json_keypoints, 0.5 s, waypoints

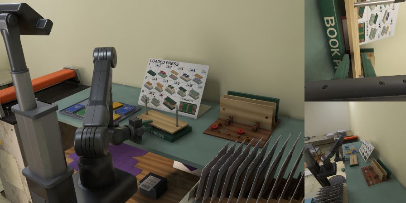R 439 0 57, 98 -16 -14, 14 -1 99, 25. Base. Camera -643 -861 760, 73 56 -39, 59 -81 -7
{"arm": {"points": [321.9, 20.0, 73.2, 436.1, 0.8, 34.7, 442.2, 0.2, 78.8]}, "base": [0.0, 0.0, 0.000]}

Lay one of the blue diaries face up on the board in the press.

{"arm": {"points": [323.5, 127.3, 135.0, 402.5, 168.8, 38.2, 449.9, 164.3, 135.7]}}
